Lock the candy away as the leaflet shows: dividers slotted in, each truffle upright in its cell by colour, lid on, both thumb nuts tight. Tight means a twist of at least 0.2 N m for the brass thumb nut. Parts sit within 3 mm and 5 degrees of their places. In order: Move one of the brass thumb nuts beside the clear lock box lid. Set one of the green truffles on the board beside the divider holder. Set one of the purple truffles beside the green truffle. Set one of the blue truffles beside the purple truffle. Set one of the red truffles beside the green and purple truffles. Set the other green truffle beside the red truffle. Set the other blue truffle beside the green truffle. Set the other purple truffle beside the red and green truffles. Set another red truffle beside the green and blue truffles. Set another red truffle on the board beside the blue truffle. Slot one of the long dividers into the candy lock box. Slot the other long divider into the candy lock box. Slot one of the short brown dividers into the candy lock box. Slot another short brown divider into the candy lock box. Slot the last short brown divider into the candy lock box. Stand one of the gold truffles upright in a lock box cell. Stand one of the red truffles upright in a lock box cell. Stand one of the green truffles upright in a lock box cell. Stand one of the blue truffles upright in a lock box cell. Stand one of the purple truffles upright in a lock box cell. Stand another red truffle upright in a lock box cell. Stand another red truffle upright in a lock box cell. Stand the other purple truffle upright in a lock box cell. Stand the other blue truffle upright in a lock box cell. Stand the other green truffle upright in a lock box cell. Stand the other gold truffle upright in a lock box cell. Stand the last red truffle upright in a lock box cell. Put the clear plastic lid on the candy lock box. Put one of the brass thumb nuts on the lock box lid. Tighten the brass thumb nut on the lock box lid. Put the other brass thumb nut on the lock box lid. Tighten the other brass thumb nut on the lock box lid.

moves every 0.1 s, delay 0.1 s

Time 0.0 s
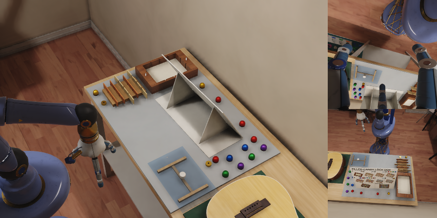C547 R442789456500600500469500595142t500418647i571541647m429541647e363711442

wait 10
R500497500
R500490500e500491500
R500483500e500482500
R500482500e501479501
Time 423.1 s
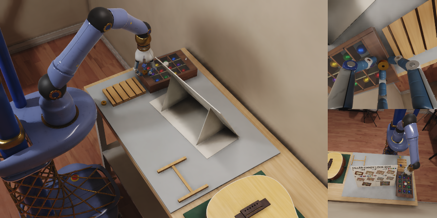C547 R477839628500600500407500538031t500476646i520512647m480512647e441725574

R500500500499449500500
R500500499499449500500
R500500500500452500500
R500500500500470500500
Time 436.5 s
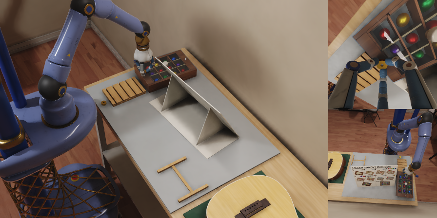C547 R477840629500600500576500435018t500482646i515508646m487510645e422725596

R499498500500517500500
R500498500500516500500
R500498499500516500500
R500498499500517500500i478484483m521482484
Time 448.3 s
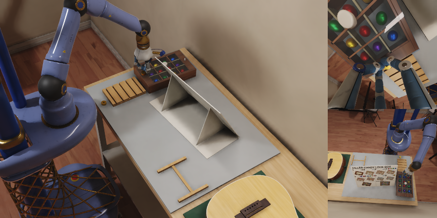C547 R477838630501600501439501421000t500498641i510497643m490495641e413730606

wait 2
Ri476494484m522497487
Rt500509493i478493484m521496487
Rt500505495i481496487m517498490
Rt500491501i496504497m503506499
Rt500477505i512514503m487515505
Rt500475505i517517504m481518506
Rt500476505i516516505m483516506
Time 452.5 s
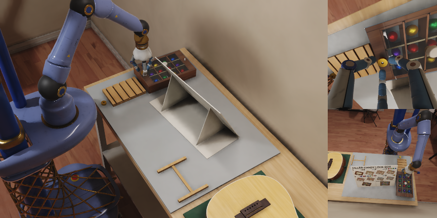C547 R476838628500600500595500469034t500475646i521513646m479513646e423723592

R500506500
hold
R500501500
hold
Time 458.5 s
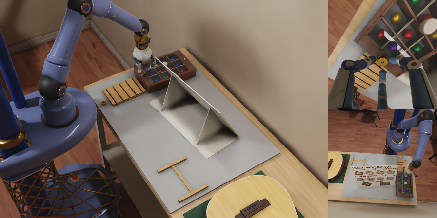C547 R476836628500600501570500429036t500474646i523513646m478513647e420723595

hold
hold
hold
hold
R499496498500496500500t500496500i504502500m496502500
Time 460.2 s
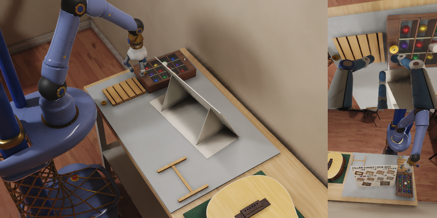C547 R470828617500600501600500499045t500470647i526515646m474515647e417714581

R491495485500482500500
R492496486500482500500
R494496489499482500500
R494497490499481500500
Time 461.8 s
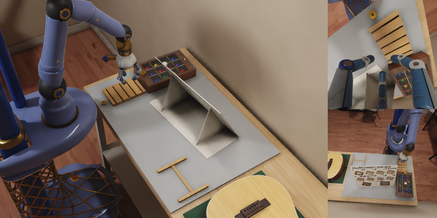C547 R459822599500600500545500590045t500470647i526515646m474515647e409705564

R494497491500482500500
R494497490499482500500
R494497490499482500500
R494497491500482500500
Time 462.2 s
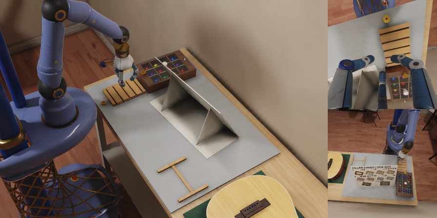C547 R456821594500600500518500598045t500470647i526515646m474515647e406704560

R495497492500484500500
R496498493500488500500
R498499496500492500500
R499499498
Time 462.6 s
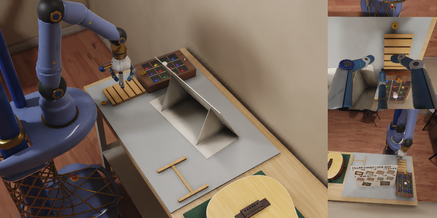C547 R454820591500600501495500600045t500470647i526515646m474515647e402703557

hold
hold
hold
B500501499
B498503495
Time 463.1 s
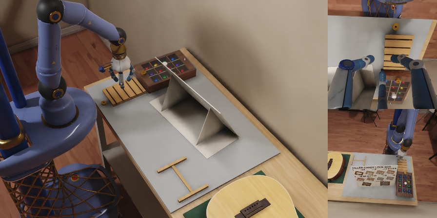C547 R454820591500600500494500600045t500470647i526515646m474515647e402703557

B496506490
B494510485
B493514479
B491517474
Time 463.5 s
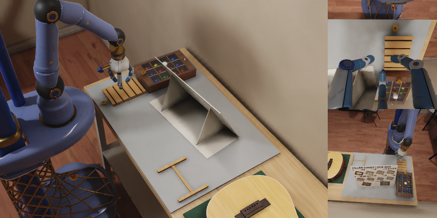C547 R452820589500600500499500600045t500470647i526515646m474515647e399703558

B489520469
B487523464
B486526460
B485529456
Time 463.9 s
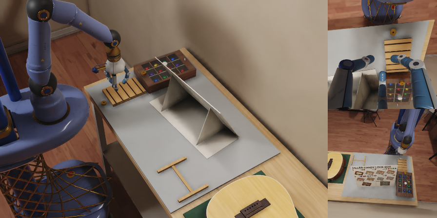C547 R447820586500600500510500599045t500470647i526515646m474515647e390703561

B483531452
B482533449
B482535446
B481538443
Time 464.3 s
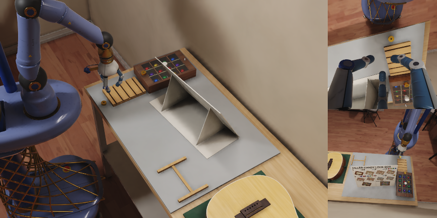C547 R439820583500600500526500597045t500470647i526515646m474515647e379703567

B480539441
B479540439
B479540438
B479541437
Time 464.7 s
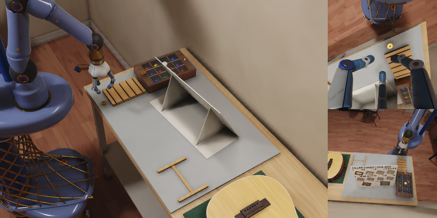C547 R430820581500600500541500591045t500470647i526515646m474515647e370703574

B479541438
B479542437
B479541438
B480540439
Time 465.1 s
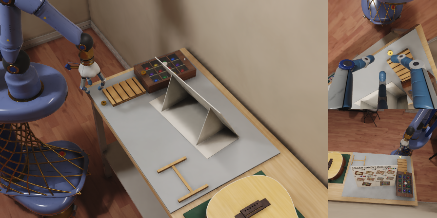C547 R419820582500600500560500580045t500470647i526515646m474515647e358703589

B480539440
B480537443
B481535446
B482534448
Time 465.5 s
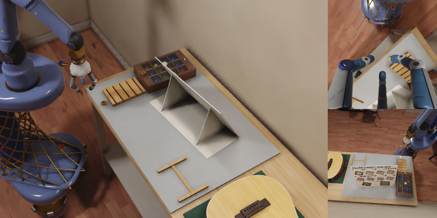C547 R410820583500600500572500570045t500470647i526515646m474515647e352703598

B484532451
B485530455
B486526459
B487524463
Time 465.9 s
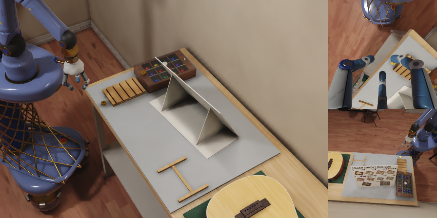C547 R403820585500600500581500559045t500470647i526515646m474515647e347703609

B488521469
B490517473
B492514478
B494511483
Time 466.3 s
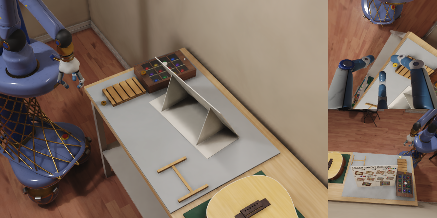C547 R398820588500600500587500550045t500470647i526515646m474515647e345703618

B496507488
B498504494
B500503497
B501506495
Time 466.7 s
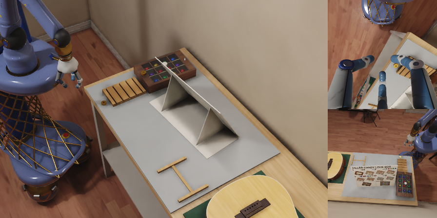C547 R398820588500600500588500548045t500470647i526515646m474515647e345703620

B501513491
B501520486
B502526480
B503532475
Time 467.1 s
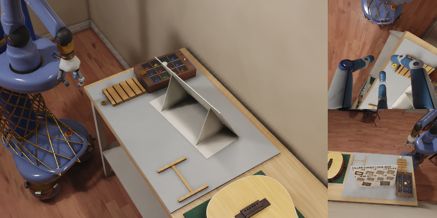C547 R400820591500600500589500545045t500470647i526515646m474515647e347703624

B504537471
B505542467
B505546464
B505550462
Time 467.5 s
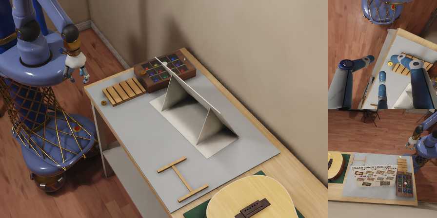C547 R407820598500600500594500535045t500470647i526515646m474515647e359703637

B506553460
B506553459
B506553458
B506553459
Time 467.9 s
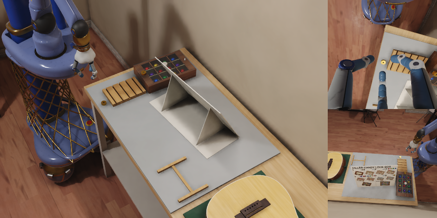C547 R415820604500600500597500525045t500470647i526515646m474515647e370703647

B505552461
B505549462
B505546465
B504542468
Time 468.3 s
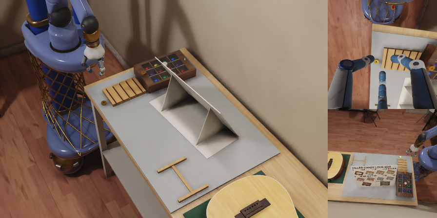C547 R425820611500600500599500513045t500470647i526515646m474515647e385703658

B504537471
B503532475
B502526480
B502520485
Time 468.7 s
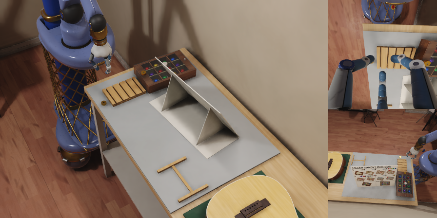C547 R432820614500600500600500504045t500470647i526515646m474515647e398703666

B501513490
B500506495
hold
hold
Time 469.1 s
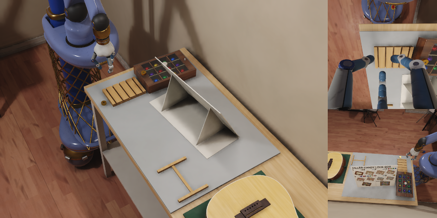C547 R434820615500600500600500502045t500470647i526515646m474515647e402703668

hold
hold
hold
R499500497500496500500
R499501493500492500500
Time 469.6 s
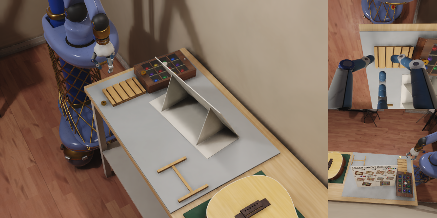C547 R434820615500600500600500503045t500470647i526515646m474515647e402703668

R498510485500489500500
R496520478500486500500
R495527473500485500500
R495529471500486500500
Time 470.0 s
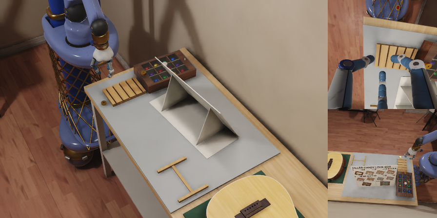C547 R433826607500600500598500521045t500470647i526515646m474515647e407706657

R495529472499486500500
R495528473499485500500
R495525476499486500500
R496522479499487500500
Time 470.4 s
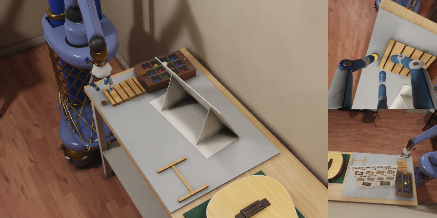C547 R431839595500600501591499542045t500470647i526515646m474515647e411714641

R497516485499491500500
R498510491499494500500
R499505496
R500501499
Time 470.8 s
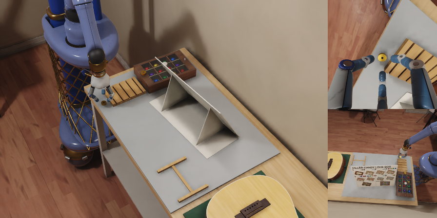C547 R430845590500600501585500553045t500470646i526515646m474515647e411717636

hold
hold
hold
R500510501t500505500i496498500m505497500
R500520501
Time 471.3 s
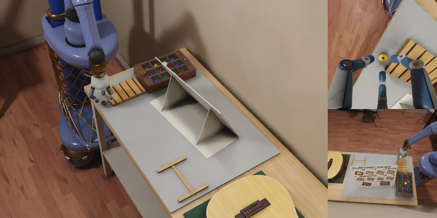C547 R430846589500600500585500553045t500470646i526515646m474515647e411717635

R500520501t500505500
R500514501t500505500i496498500m505497500
R500507501t500505500i496498500m505497500
R500502500t500505500i496498500m505497500
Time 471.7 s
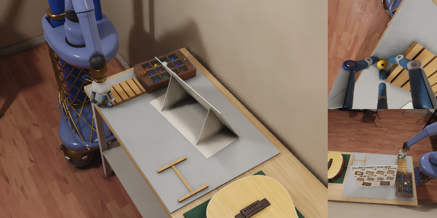C547 R430854590500600500585500553031t500478647i521512646m480512647e413722630

Rt500505500i496498500m505497500
Rt500505500i496498500m506497499
Rt500505500i496498500m506496499
Rt500499500i496497500m506496499
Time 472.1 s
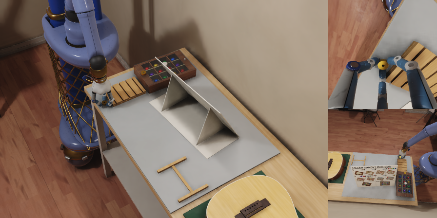C547 R430854590500600500585500553022t500483647i518511647m483510647e413722630

Rt500503498i497498498m505497497
Rt500508496i491494495m511493494
Rt500514493i485492491m517490490
Ri484491492
R500498500i485492492
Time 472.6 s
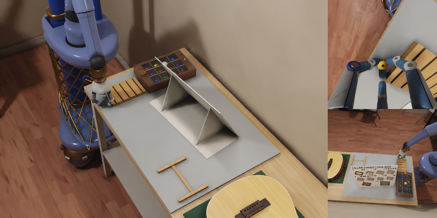C547 R430854590500600500585500553020t500484646i516509646m484509646e413722630

R501486500t500512495
R503473502500499500500m517490491
R513470510500493500500
R526474518501488500500
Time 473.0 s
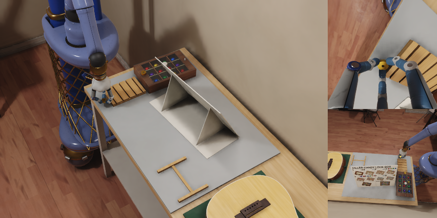C547 R430848590500600500584500554019t500484646i516509646m484509646e412718634

R536481524501485500500
R541486527500484500500
R543490529500484500500
R544492529500483500500
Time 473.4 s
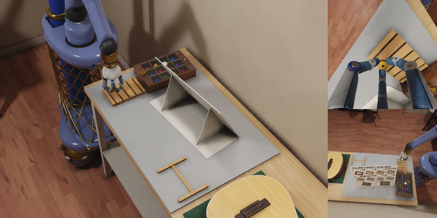C547 R445839600500600500571500570019t500484646i516509646m484509646e414713644

R545492529501482500500
R544492529501482500500
R543492529500482500500
R544492529500482500500
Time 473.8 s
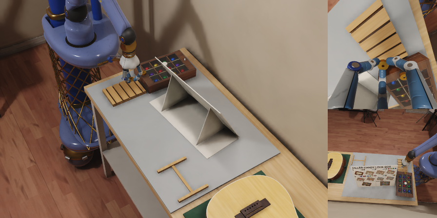C547 R467835615500600500547500588019t500484646i516509646m484509646e422713649

R544492528501483499500e518504508
R544492528501483499500e518505507
R544491529500482499500
R543492528500482500500
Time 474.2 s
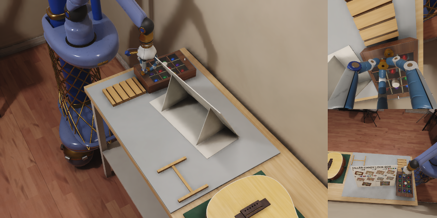C547 R486831628500600500521500598019t500484646i516509646m484509646e430715652

R543492528500483500500
R544492529500483499500
R543492529500483499500
R543492529500482499500
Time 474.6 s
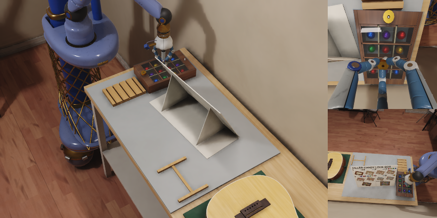C547 R506828641499600500494500600019t500484646i516509646m484509646e440721654

R543496528500482499500t500512494i485493493
R540501526500483500500
R532511521500487500500
R524520516500491499500
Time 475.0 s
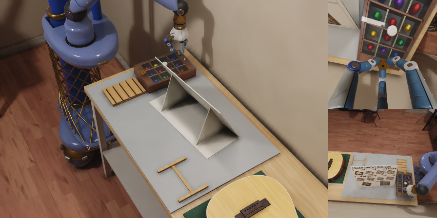C547 R524827653499600500468500595019t500484646i516510646m484509647e452730656

R513522509500495499500
R504518503
R500510500
hold
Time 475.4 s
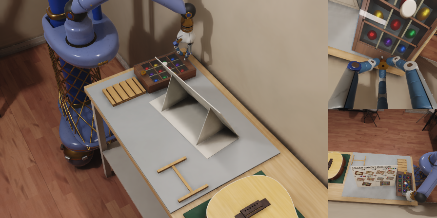C547 R528836657499600500462500593019t500485646i516510646m484509647e456735656

R499500499500500499500
hold
R500499500
hold
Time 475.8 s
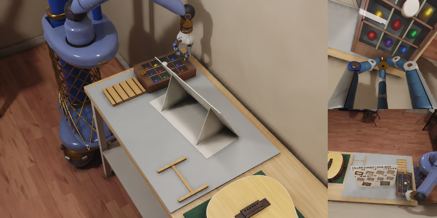C547 R528836656500600500462500593019t500485646i516510646m484509647e456735656

hold
hold
R500501499
R501502497
R501504496
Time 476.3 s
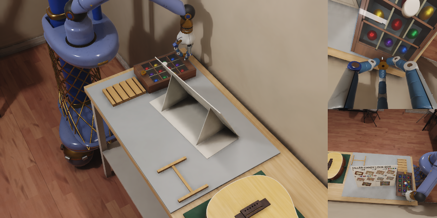C547 R529836656500600500462500593019t500485646i516510646m484509647e456735656

R500505498
R500505500
R500505500
R500498500
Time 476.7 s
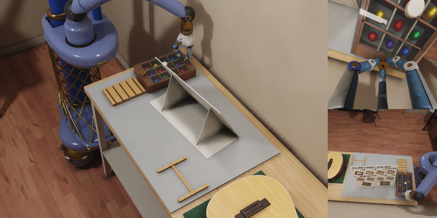C547 R529838655500600500462500593019t500485646i516510646m484509647e457736655

hold
R500498500
hold
hold
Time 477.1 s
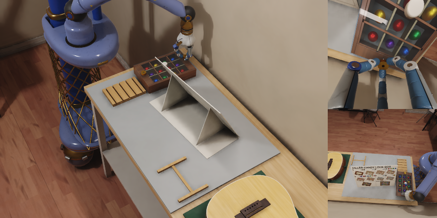C547 R529838655500600500462500593019t500485646i516510646m484510647e456736655

hold
R500498500
R500496501
hold
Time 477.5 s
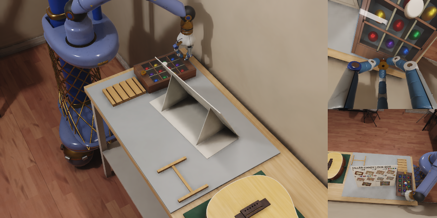C547 R529837655500600500462500593019t500485646i516510646m484510647e456736655

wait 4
R499500499
hold
R499501499
R500503499
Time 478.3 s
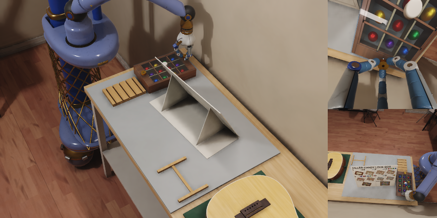C547 R529837655500600500462500593019t500485646i516510646m484510647e456735655

R500505500
R500505500
R499505500i484493492m516489491
R500505500
